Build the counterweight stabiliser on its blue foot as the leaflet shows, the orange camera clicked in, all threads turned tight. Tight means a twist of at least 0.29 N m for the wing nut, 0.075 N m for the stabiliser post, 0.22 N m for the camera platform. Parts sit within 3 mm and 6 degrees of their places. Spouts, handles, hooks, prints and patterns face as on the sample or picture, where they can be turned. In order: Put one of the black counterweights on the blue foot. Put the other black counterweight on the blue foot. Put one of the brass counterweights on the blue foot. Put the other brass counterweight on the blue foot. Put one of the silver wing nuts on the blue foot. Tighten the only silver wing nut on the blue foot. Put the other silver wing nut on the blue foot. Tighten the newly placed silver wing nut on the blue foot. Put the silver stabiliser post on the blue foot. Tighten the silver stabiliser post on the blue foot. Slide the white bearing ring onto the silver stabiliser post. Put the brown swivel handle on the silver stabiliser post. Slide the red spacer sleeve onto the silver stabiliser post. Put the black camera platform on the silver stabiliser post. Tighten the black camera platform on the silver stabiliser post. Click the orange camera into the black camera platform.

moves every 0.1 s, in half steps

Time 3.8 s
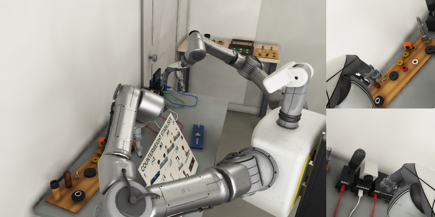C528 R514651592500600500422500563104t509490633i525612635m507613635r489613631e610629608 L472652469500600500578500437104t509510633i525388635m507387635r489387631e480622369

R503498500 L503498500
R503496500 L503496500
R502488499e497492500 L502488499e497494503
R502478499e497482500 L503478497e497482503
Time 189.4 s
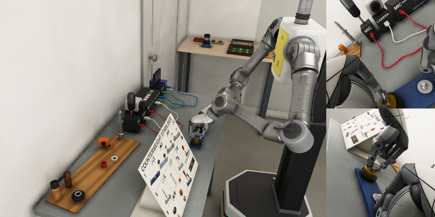C528 R557713591474594477428465440000t523548587i518554635m506547580r489543571e623683698 L545705566500600499595500470003t516463634i517434635m507453579r489456571e628654494

Ri499501500 L500500500502584498500t500492498i501509497m500500497r500500497e462384443
L502500500502586500500t500492498i501510497m500500497r500500497
Ri499502500 L502500500502586500500t501491497i502511497m500500497r500500497
L500498500502574498500t500490497i502512496m500500497r500500497
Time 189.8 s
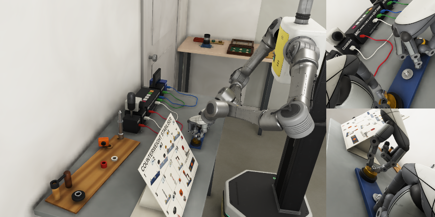C528 R557713591474594477428465440000t523548587i518554635m506547580r489543571e623683698 L545705566500600499561499421003t516462633i517434635m507453576r489456567e618631485

L500498500502556498500t500492498i502511497m500500497r500500497
L500498500502534500500t500495499i501508498m500500497r500499497
Ri499502500 L502498500502516500500t500497499i501507498m500500497r500499497
Lt500497499i501506498m500500497r500499498
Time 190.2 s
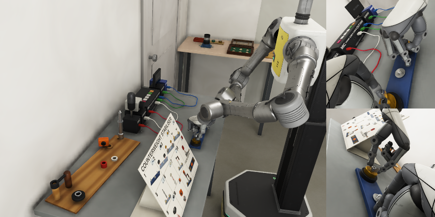C528 R557713591474594477428465440000t523548587i518554635m506547580r489543571e623683698 L545705566500600500545500410003t516462634i516433636m507453572r489455563e611620485

Ri499502500 Lt500499500i501505499m500500499r500499500
Ri499503500 Lt499500500i501504499m500500501r500500502
L502500502498516498500m500500503r500501503
L502500502498536498500t500501500i501504499m500500504r500501504
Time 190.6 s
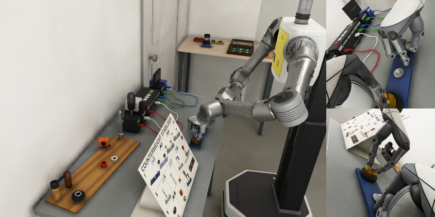C528 R557713591474594477428465440000t523548587i518555635m506547580r489543571e623683698 L545705565500600499538499408004t517462633i516431636m507453573r489456565e609619485

L500500502500544500500i501504499
L500500502500538500500i501505499m500500503r500500502
L502498502500524500500t500499500i501507499m500500501
L502500502500512498500t500497499i502509498m500500499r500500499
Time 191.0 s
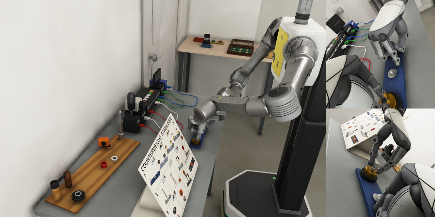C528 R557713591474594477428465440000t523548587i518554635m506547580r489543571e623683698 L545705565500600500518500402004t517462633i516430636m507453576r489456567e604616487

Lt500496499i502510497m500500497r500499497
Lt500498500i502508498
Lt500499500i501507498r500500499
L502498502498494500500t500501500i501506499m500500501r500500501
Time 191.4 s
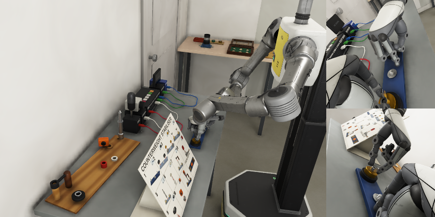C528 R557713591474594477428465440000t523548587i518554635m506547580r489543571e623683698 L545705565500600500518500402004t517462634i516430636m507453573r489455565e604616487

Ri499503500 L500498502498482500500t499505500i501502499m500500502r500501503
R499506504 L500498502500472500500t498509500i500498499m500502504r500501505
R499472504 L500496500500470500500t498509501i500496500m500502504r500501505
R498442502 L502496502500478500500t499507501i500496500m499501503
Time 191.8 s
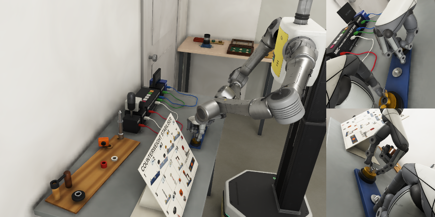C528 R556709591475594478427467440000t523548587i518553635m506547580r489543571e622683698 L544705565501600499537499407013t515471634i516428635m507455578r489456570e607617485

R502430500i500501500 Lt500503500m499499502r500500502
R504448501i500499500
Lt500499500m500499501
Lm500499501
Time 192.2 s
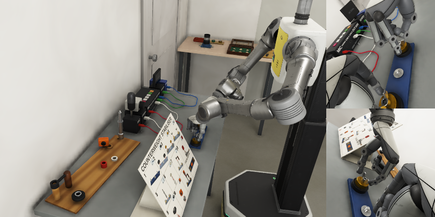C528 R556701591475594479427467440000t523548587i518552635m506547580r489543571e618680698 L545704566501600500539499408016t515472634i517426635m507453579r489456572e608617485

hold
Li500501500
R502498502t500500503i500504501 L502498502
Rt498497521i498520504
Rt492478542i497541503
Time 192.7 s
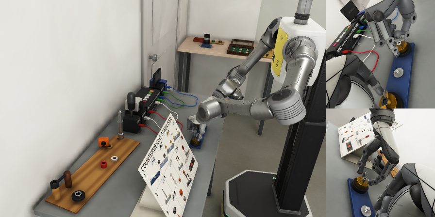C528 R556701591475594479427467440000t521547600i517565638m506547580r489543571e618680698 L545704565501600500539499408015t515472634i517427635m507453580r489456572e608617485

Rt488454542i498550499
Rt490451524i500539496
Rt494465505
Rt497484498
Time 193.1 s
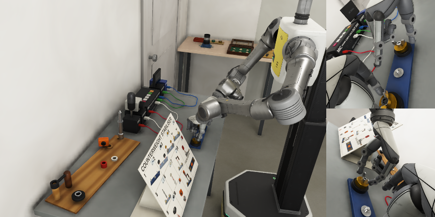C528 R556701591475594479427467440068t509494634i516610635m506547580r489543571e618680698 L545704565501600500539499408015t515472634i517427635m507453580r489456572e608617485

Rt499493498
Rt500499500i500501500
R502492510502502498500t501504500i500497500e488494504 L502484502t500504500i500497500
R502480522505506493500t501507501i500493501e481490507 L500462502
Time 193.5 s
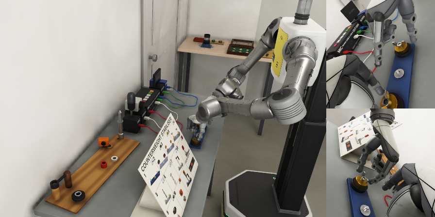C528 R556700592476595480426469441067t509494634i517608635m506547580r489543571e617680698 L545702565501600499539499408018t515473634i517425635m507453580r489456572e608616485

R501472532508512489500t502509500i500491500e478486504 L488446502500494500500
R502470538514518484500t502510500i500490500 L470440505500488500500
R500478536515520479500t502510500i500490500 L446436505498482500500
R498492527515520479500t502510500i500490500 L424434506500478500500
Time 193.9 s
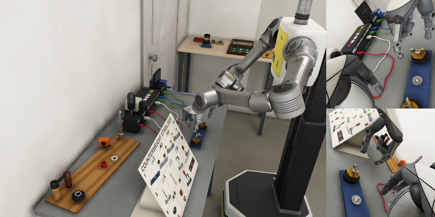C528 R557696600486599491416483448048t511506634i517595636m506547580r489543571e613677698 L536690566501600499547499412021t514475634i517424635m507453580r489456572e606611485

R495504517513520480500t502510500i500490500 L410434509500476500500
R494512511513518482500t502511500i500489500 L404438509500476500500
R496512511510514484500t502510500i500489500 L400444510500478502500
R497508509506508489500t502509500i500489500 L398448510500480502500
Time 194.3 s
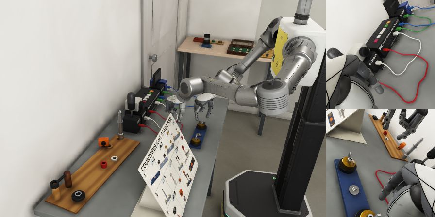C528 R556698602498600499409498458028t513519634i517581636m506547580r489543571e611676692 L515678567501600500561499421021t514475634i517424635m507453580r489456572e597611490

R499504506503504493500t501507500i499489500 L397452513498482502500
Rt501507500i499495500 L395456513498482502500
Rt501508500i500494499 L393460513498480502500
Rt500503499i501492498m500501499 L393462513498480502500e430498566
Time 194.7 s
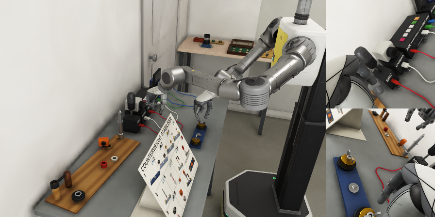C528 R555699603500600500409500459017t515527634i516573636m506546580r489543571e611676691 L495670569501600500570499429021t514475634i517424635m507453580r489456572e584613501

Rt501516495i503478493m500500497r500501498 L393466513498480502500
Rt500500501i500500501m500500501r500500501 L391470514498478502500
Rt500499501m500500501r500500501 L391474514499478504500
Rt499504499i500499500m500500501r500499500 L389480514499476504500
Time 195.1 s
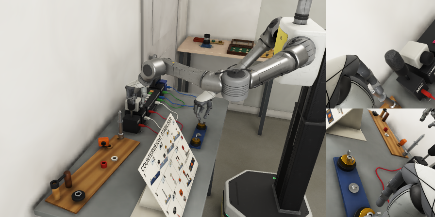C528 R555699603500600500409500459010t515532634i517568635m507547580r489543571e611676691 L469664572501600500581499441021t514475634i517424635m507453580r489456572e570612517

Rt500499501i499503501r501500500 L397490515499474504500
Rr501500500 L410500517498472502500
Rm500500501r500500501 L435506513496476503500
Rt500499500 L463508508497482505500
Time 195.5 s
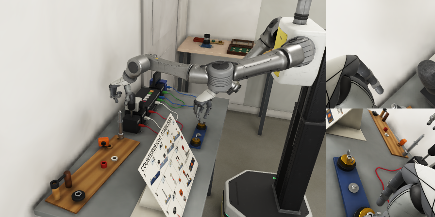C528 R555699603500600500409500459011t515531635i516569636m507547580r490543571e611676691 L452664575502600500590498457021t514475634i517424635m507453580r489456572e559611537

L486506502497488505500
L500504500
hold
hold
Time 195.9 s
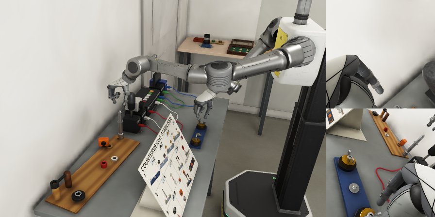C528 R555699603500600500409500459010t515531634i516569636m507547581r489543572e611676691 L451665575500600499592499460021t514475634i517424635m507453580r489456572e558612540

hold
hold
hold
L506496501
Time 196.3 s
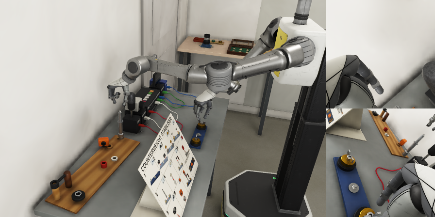C528 R555699603500600500409500459010t515531634i516569636m507547581r489543572e611676691 L451665575500600499592500460021t514475634i517424635m507453580r489456572e558612540

hold
hold
L507500503t500498500
L507512503502500500500t501495500i500504500
L507526503t501494500i499505500
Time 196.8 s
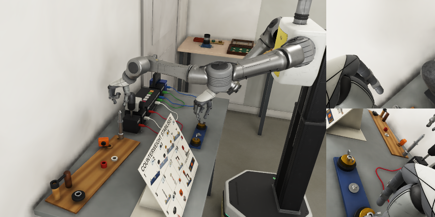C528 R555699603500600500409500459010t515531634i516569636m507547581r489543572e611676691 L451665575500600499592500460020t514474634i517424635m507453580r489456572e559613539

L505542503t501495500i500505500
L503552504500500502500t501495500i500505500
L505550503i500506500
L504540501t501496500i500506500e497516519
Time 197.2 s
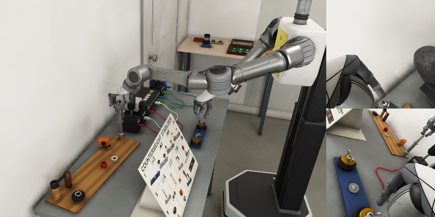C528 R555699603500600500409500459010t515531634i516569636m507547581r489543572e611676691 L451676575500600501592500460009t516467634i517431636m507453580r489456572e559618541

L504526501t500496500i500506500
L504516501t501496500i501506500
Lt501496500i500502500
Lt500495498i501506498r500500499
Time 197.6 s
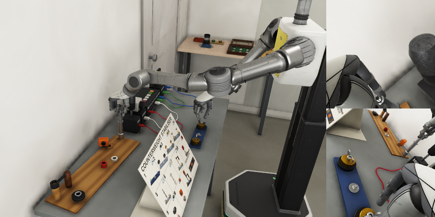C528 R555699603500600500409500459010t515531634i516569636m507547581r489543572e611676691 L451681575500600500592500460004t516464635i517436636m507453580r489456572e559620542

L505498503t501489496i502512495m500500497r500500497
Lt501485494i503517493
Lt501484495i502515495m500500497r500500497
Lt501484495m500500497r500500497
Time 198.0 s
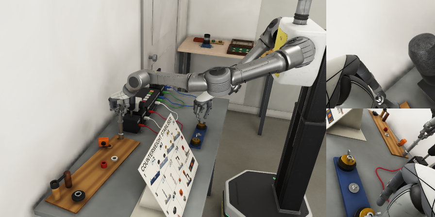C528 R555699603500600500409500459010t515531634i516569636m507547581r489543572e610676691 L451681575500600500592500460002t516464634i517437635m507453577r489456568e559620542

Lt501485495m500500497r500500497
Lt501485495m500500497r500500497
Lt501485495m500500497r500499497
Lt501485495m500500497r500499497
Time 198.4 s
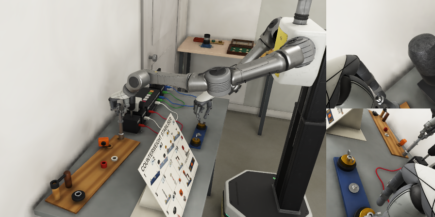C528 R555699603500600500409500459010t515531634i516569636m507547581r489543572e610676691 L451681575500600500592500460002t516463634i517437636m507452574r489456565e559620542

Lt501485495m500500497r500499497
Lt501485495m500500497
Lt501485495m500500497r500499498
Lt501485495m500499497
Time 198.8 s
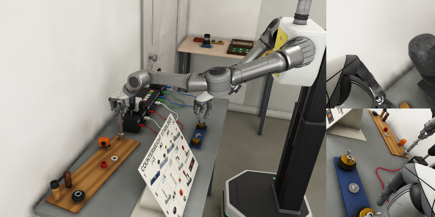C528 R555699603500600500409500459010t515531634i516569636m507547581r489543572e611676691 L451681575500600500592500460002t516463634i517437636m507452570r489455561e559620542

L506492501t501485495r499499499
L507482503t501485495
L505466503t501485495
L505448503t501485495
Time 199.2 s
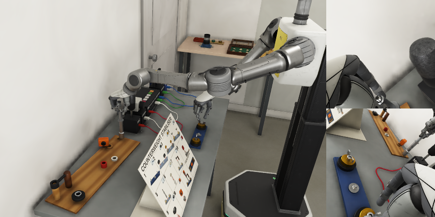C528 R555699603500600500409500459010t515531634i516569636m507547581r489543572e611676691 L451678576500600500592500460003t516463634i517437636m507451568r488454560e559619541

L511438502500504500500t501485495
L521438503502514500500t501485495
L537442502502526500500t501485495
L553438502500534500500t501485495
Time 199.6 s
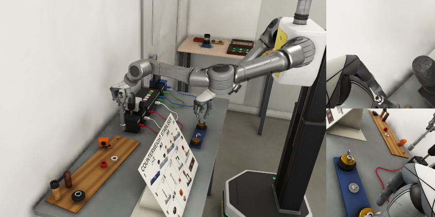C528 R555699603500600500409500459010t515531634i516569636m507547581r489543572e611676691 L455666576500600501587501451003t516463634i517437636m507451568r488454560e560614535

L571436501500538500500t501485495
L584438503500538500500t501485495e528468435
L594446503500538498500t501485495e532472436
L600456502500540498500t501485495e537480439
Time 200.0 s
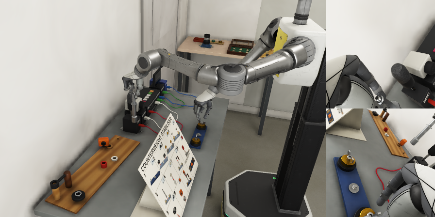C528 R555699603500600500409500459010t515531634i516569636m507547581r489543572e611676691 L468656576499600500574501433003t516463634i517437636m507451568r488454560e567608519

L606466501502540498500t501485495
L610472502502540498500t501485495
L612482502499540496500t501485495
L614488504499540496500t501485495
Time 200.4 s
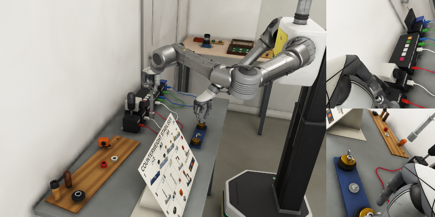C528 R555699603500600500409500459010t515531634i516569636m507547581r489543572e611676691 L492649576499600500549501413003t516463634i517437636m507451568r488454560e577605506

L614496506501538496500t501485495
L613506508502538498500t501485495e540494461
L611516510500540498500t501485495e535494468
L607522511500540498500t501485495
